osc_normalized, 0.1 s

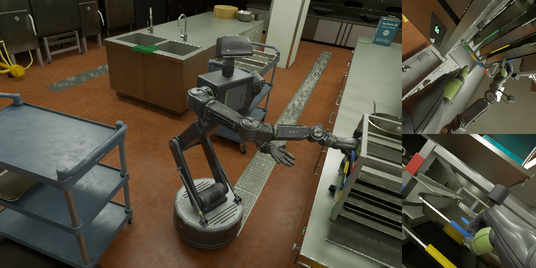R 703 177 1038, 51 37 -77, 64 44 63, 0, tips 16 38 123, 20 52 123, 4 48 124, -12 47 121, -28 50 109. L 400 114 943, 36 -20 91, -81 41 41, 30, tips 55 -104 74, 27 -144 97, 4 -154 102, -17 -142 101, -40 -124 84. Base. Camera 983 -1037 1762, -62 56 -55, 64 77 7

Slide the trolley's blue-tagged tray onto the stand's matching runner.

[0.011, 0.011, -0.001, 0.000, 0.000, 0.000, 1.00, 0.000, 0.000, 0.000, 0.000, 0.000, 0.000, 0.000, 0.000, 0.000, 0.000, 0.000, 0.000, 0.000, 0.000, 0.000, 0.000, 0.000, 0.000, 0.000, 0.000, 0.000, 0.38, 0.000, 0.000, 0.000, 0.000, 0.000, 0.000, 0.000, 0.000, 0.000, 0.000, 0.000, 0.000, 0.000, 0.000, 0.000, 0.000, 0.000, 0.000]
